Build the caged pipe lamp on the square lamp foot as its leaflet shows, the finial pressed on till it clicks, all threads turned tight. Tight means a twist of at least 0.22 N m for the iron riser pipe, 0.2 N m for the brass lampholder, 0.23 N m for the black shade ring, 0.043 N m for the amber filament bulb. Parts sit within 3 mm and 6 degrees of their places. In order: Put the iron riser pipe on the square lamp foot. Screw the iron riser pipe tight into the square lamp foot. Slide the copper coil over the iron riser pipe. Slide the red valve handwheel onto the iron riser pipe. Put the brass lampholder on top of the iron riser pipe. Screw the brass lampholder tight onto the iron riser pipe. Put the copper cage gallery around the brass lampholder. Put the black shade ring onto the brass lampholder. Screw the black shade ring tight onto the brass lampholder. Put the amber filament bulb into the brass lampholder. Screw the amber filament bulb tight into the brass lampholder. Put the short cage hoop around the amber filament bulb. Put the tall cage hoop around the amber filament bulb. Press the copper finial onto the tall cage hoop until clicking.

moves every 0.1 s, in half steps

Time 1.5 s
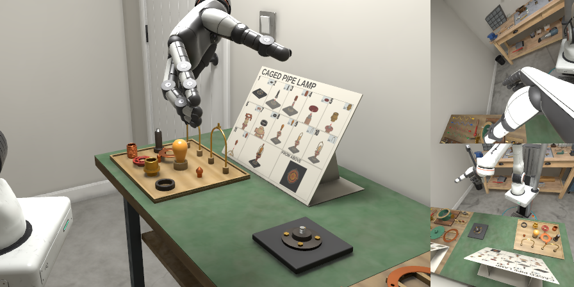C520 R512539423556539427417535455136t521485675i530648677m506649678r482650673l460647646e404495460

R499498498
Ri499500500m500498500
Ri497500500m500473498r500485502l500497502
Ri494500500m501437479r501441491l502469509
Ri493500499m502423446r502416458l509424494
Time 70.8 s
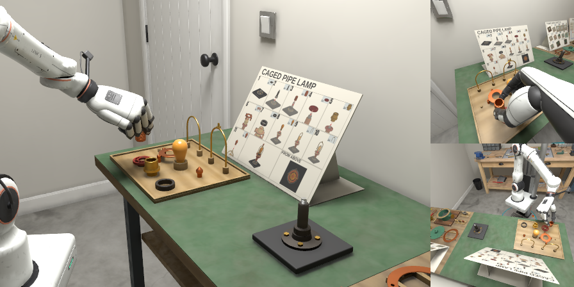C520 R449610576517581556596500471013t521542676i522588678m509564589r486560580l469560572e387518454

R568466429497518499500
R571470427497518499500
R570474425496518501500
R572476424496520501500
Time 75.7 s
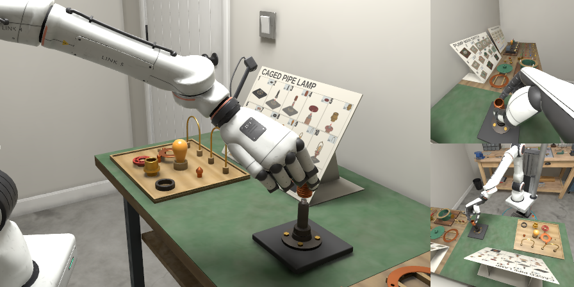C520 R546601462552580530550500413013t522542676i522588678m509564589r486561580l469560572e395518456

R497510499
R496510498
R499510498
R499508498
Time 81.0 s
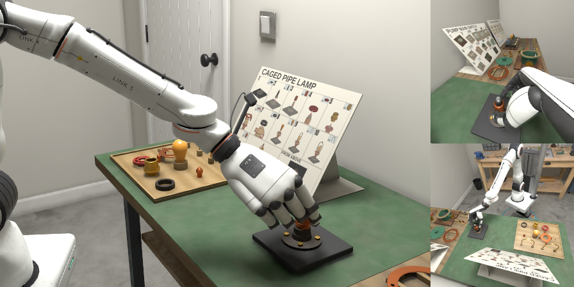C520 R546618462552580530550500413026t521533677i521600679m509561601r486558590l469556581e403519457

Rm500500503r500500503
Rm500500502l500500502
Rm500500502r500499502
hold
hold
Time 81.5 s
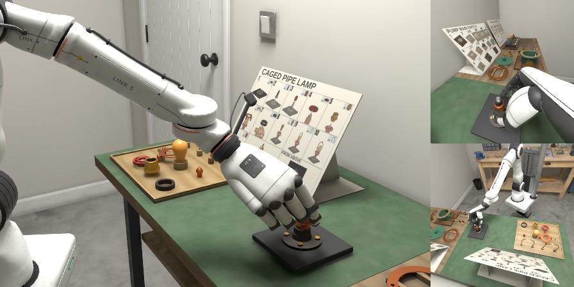C520 R546618462552580530550500413026t521534677i521600679m509561605r486557594l469556585e403519457

R497482499
R497456499
R497428502t500494500i500505500
R492410506500500500500t500489500i500511500
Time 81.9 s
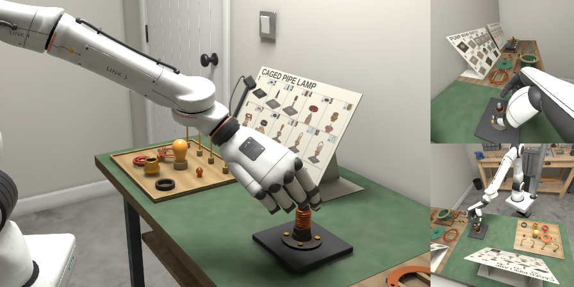C520 R546610462552580530550500413027t521533677i521601679m509562606r486557594l469556585e399519456

R478406520500502500500
R458414541500504500500
R443434561500504500500
R432460571500504500500
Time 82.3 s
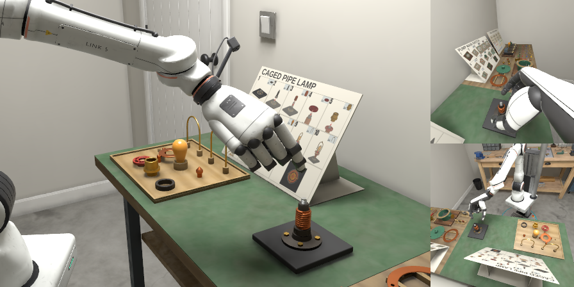C520 R538591470554580528547499412042t521523677i521611679m509562606r486557594l469556585e387518455

R427482577501506502500
R425494581501506502500
R425504581501506502500
R425512581501504502500
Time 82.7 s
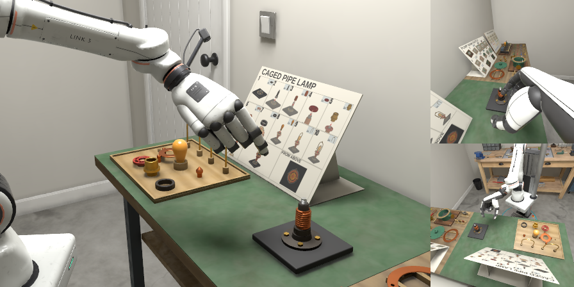C520 R520589490556579524541499409042t521523677i521611679m509562606r486557594l469556585e380518451

R425516581501504502500
R426518580502506503500
R425522581502506503500
R425524581499504503500
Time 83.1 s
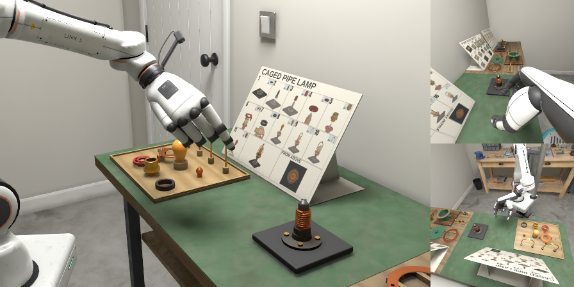C520 R506592505557579522537499407042t521523677i521611679m509562606r486557594l469556585e382518450

R425524581499504503500
R428524579502504503500
R428526579502506503500
R428526579501506502500
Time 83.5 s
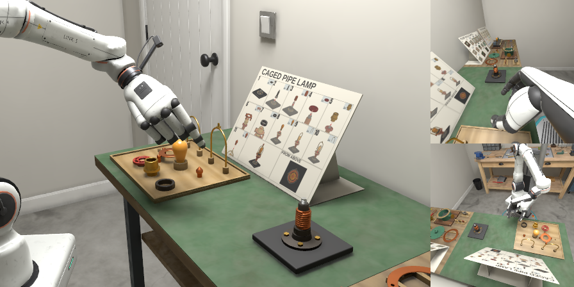C520 R488598525558579518531499405042t521523677i521611679m509562606r486557594l469556585e388518456

R428526579501504502500
R428526579501504502500
R427528577501504502500
R425530578501506502500
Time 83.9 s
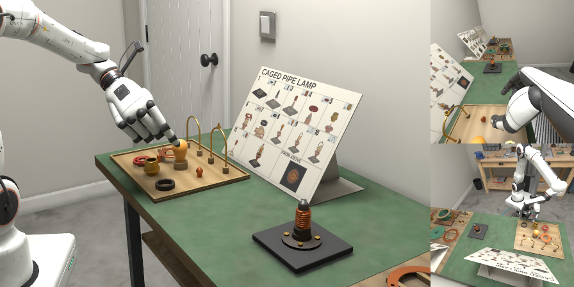C520 R472604542559579515527499404042t521523677i521611679m509562606r486557594l469556585e392519468

R428530579501506502500
R430532578501504502500
R428536579501504502500
R430538575503506501500
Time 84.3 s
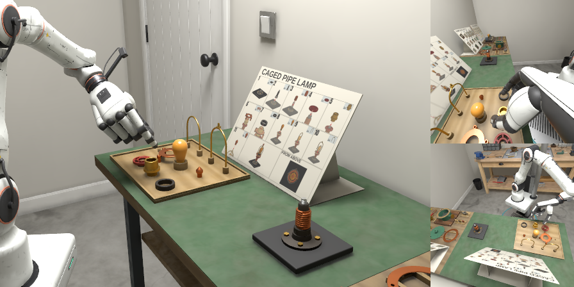C520 R456611559559580512522499402042t521523677i521611679m509562606r486557594l469556585e392524486

R433542572503504501500
R438546569503502501500
R456548549501502502500
R480546524
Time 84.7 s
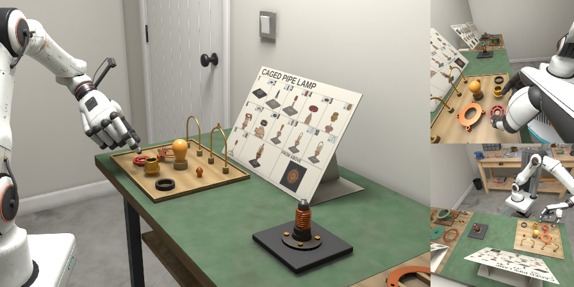C520 R445620572560579510518499402042t521523677i521611679m509562606r486557594l469556585e390531501

R495534506
R500518500
R500506500
hold
hold
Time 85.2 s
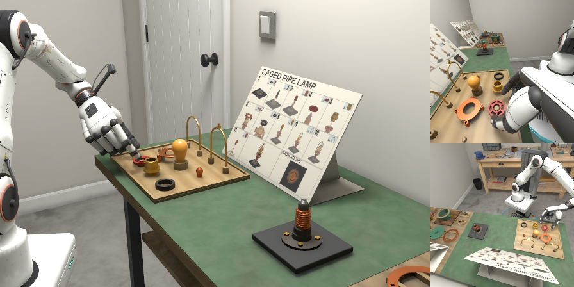C520 R444625573559580511519499402042t521523677i521611679m509562606r486557594l469556585e390533504

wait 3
R503500498
hold
hold
R502500499
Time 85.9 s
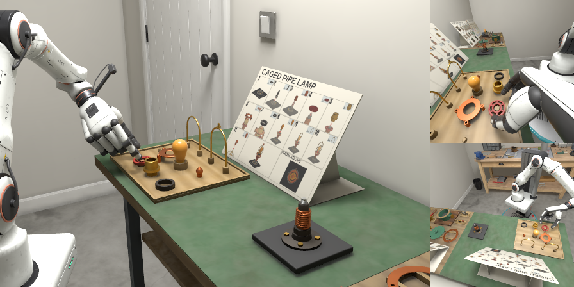C520 R444625573559580511519499402042t521523677i521611679m509562606r486557594l469556585e390533504

R508508502503500501500
R514518503
R513526501
R508528502
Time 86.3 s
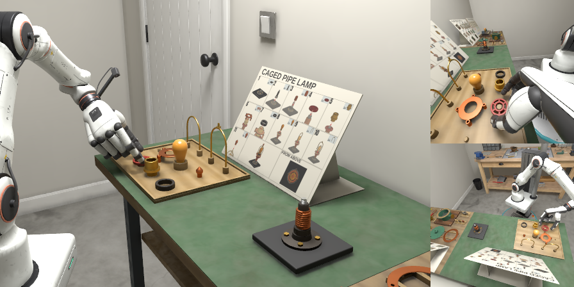C520 R447629574559580512519501402042t521523677i521611679m509562606r486557594l469556585e391534505

R504524499
R502516499
hold
hold
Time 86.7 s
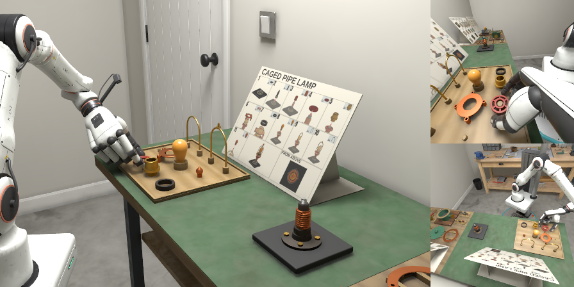C520 R447633574559580512519501402042t521523677i521611679m509562606r486557594l469556585e391535507

hold
Rt500505500i500496499
Rt500507500i500494499
hold
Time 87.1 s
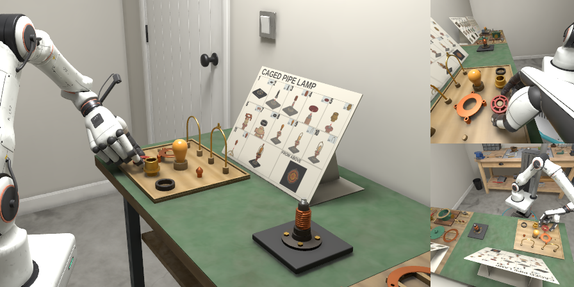C520 R447633574559580512519501402035t521528677i521606678m509562606r486557594l469556585e391535507

Rt500505500i500496500
Rt500499500i500496500
Rt500503500i500498500m500500499l501500499
Rt501509498i501492499m500500496r500500496l501500497
Rt501515497i501488498m500499495l501500496
Rt501515497i501487498m500500495r500500496
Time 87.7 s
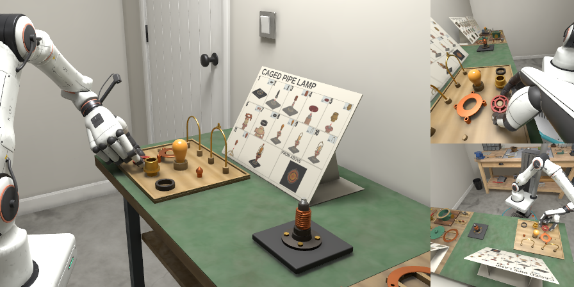C520 R447633574559580512519501402031t521531676i522605678m509562602r486557591l470556582e391535507

Rt501514498i501485498m500500495r500500496l501501496
Rm500500495r500500496
Rm500500496r500501496l501501497
Rm500500496r500501496l500501497
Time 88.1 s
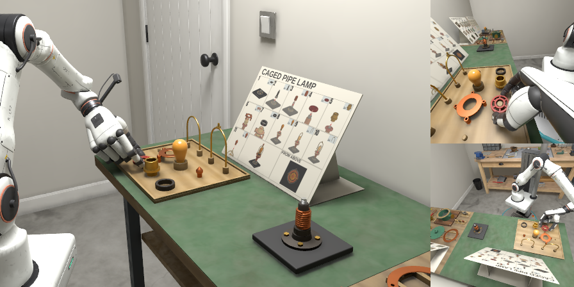C520 R447633574559580512519501402030t521531676i521604678m509561596r486557586l470557578e391535507

R501498497t501515497m500500496r499501496l500501497
R501486497m500500496r499501496l500501497
R502470499m500501497r499501497l500501497
R503452498
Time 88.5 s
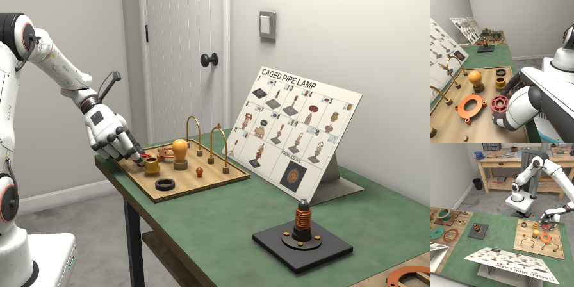C520 R447631574559580512519500402030t521531676i521604678m509562592r486558582l470558575e391534505

R507440493i502485497m500502498r500502498l500501498
R522428475500498500500
R541424457500496500500
R559436438500494500500r499502499
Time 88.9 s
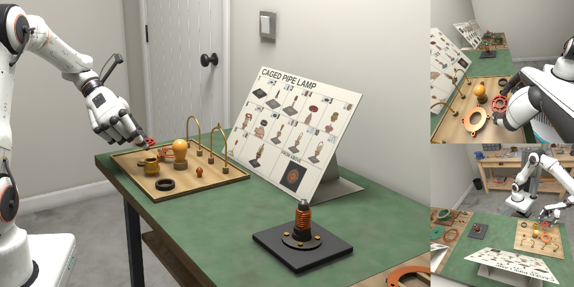C520 R452615569558580513521501402031t521531676i521604678m509564589r486560580l469560572e392528496

R567452428499494498500
R569464421499494498500
R571470420499494498500
R572474417499496498500
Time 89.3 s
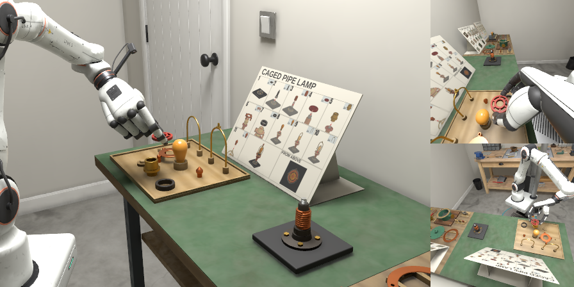C520 R467607553557580517527501404031t521531676i521604678m509564589r485561579l469560572e393521478

R573476416499496498500
R573480416499494498500
R572480414498494497500
R570482415498496497500
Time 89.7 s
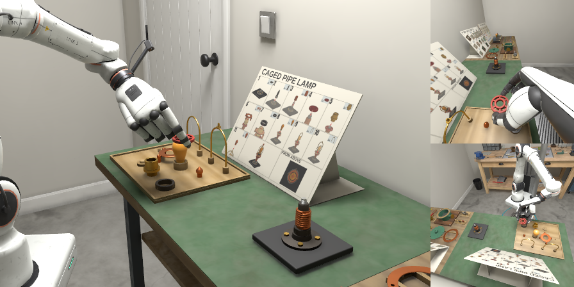C520 R481603537556580520532501405031t521531676i521604678m509564589r485561579l469560572e391519463

R573484416499496498500
R575484415499496498500
R572484417499494498500
R572486414499494498500
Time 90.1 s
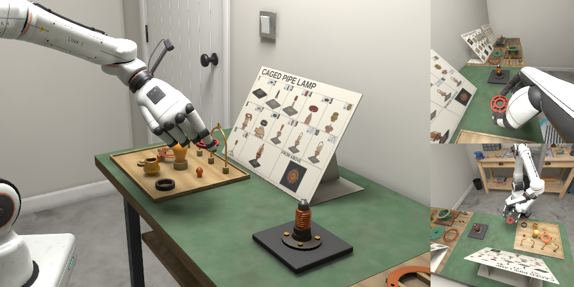C520 R499599517555580523537501407031t521531676i521604678m509564589r485561579l469560572e387518454

R572486414501496497500t500514497
R572488414501496497500
R575488415499496498500
R573488416498494497500
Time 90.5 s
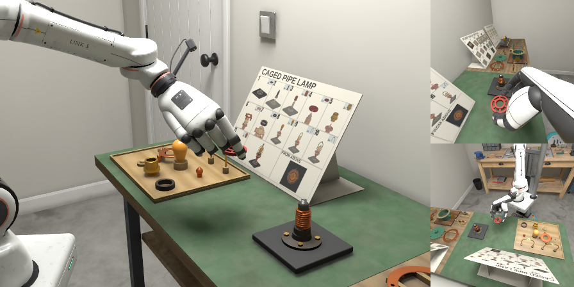C520 R514597499554580526542502409032t521530676i521603678m509564589r485561579l469560572e383518451

R575490415498494497500
R570492415499496498500
R575494415499496498500
R575498415501496497500
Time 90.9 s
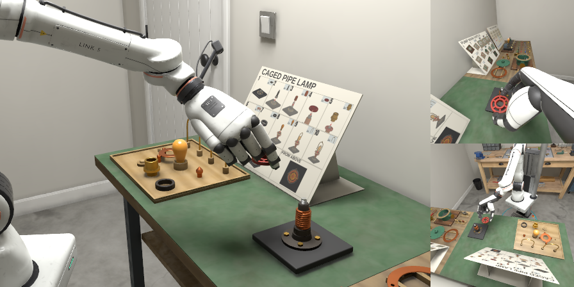C520 R530595481552581529547501412032t521530676i521603678m509564589r485561579l469560572e385518454

R573504416501496497500
R564516424499496496500
R555530435498496497500
R533536460
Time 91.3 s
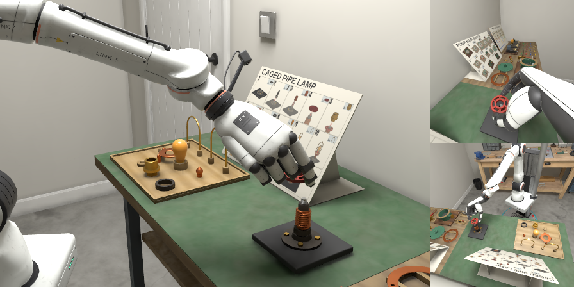C520 R545599464551580531551501414032t521530676i521603678m509564589r485561579l469560572e394518456

R511534485
R499522498
R498512501
R500502500
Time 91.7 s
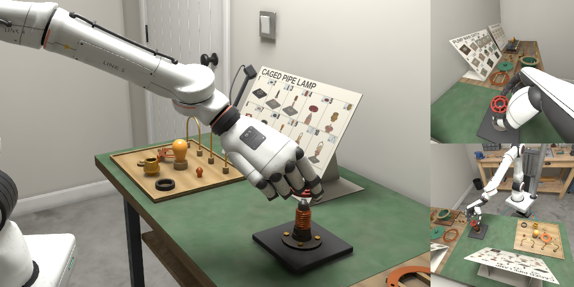C520 R546604463551580531551501414032t520530676i521603678m509564589r485561579l469560572e397519456

hold
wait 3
R497498499
hold
R496498501
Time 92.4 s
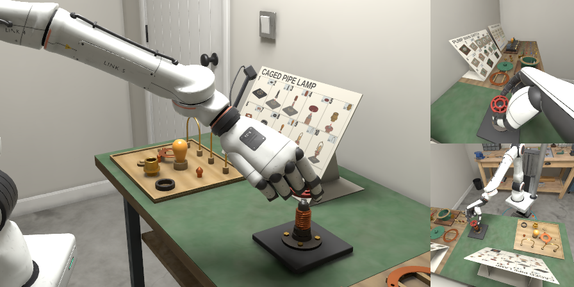C520 R546605463552580531550501414032t520530676i521603678m509564589r485561579l469560572e397519456

R497498499
hold
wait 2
R499502498
R500506500
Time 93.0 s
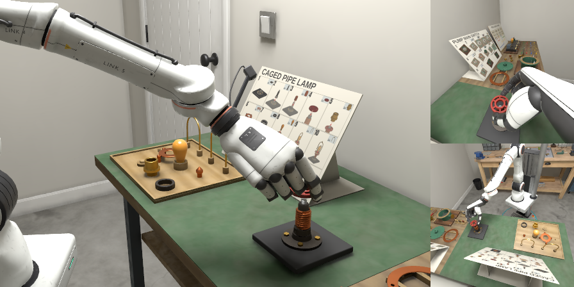C520 R546605463552580531551500414032t520530676i521603678m509564589r485561579l469560572e397519456

R500510500
R499510498
R499510498
R499510498
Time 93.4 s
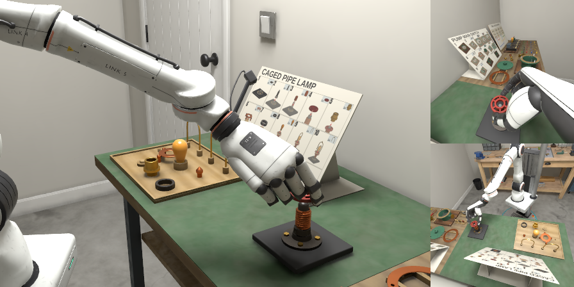C520 R546607463552580531551501414032t520530676i521603678m509564589r485561579l469560572e398519456

R497510499
R497510499
R499506498
R499504498
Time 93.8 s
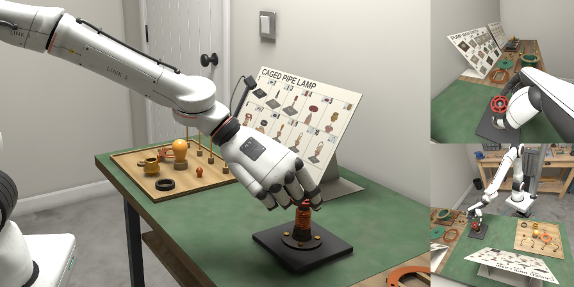C520 R546610463552580531551501414032t520530676i521603678m509564589r485561579l469560572e399519456

R499504498
R497504499t502515498
R497504499
R499504498
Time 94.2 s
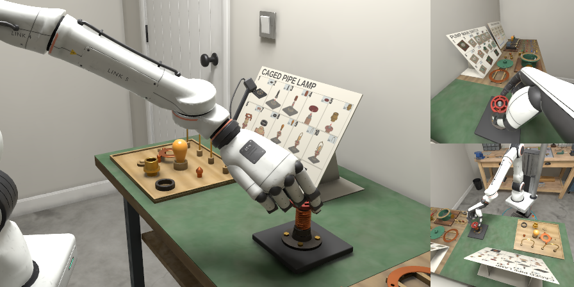C520 R546611463552580531550501414032t521530677i521603678m509564589r485561579l469560572e399519457

R499506498
R497508499
R497506499
R499504498
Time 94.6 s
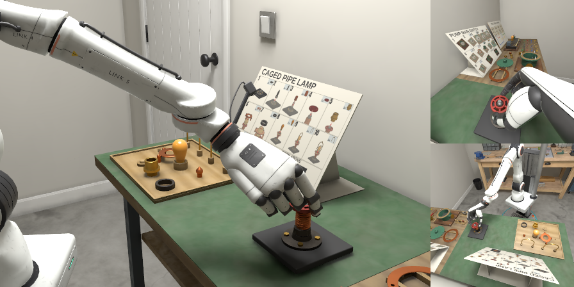C520 R546613463552580531551501414032t521530677i521603678m509564589r485561579l469560572e400519457

R499504498
R499506498
hold
R497502499
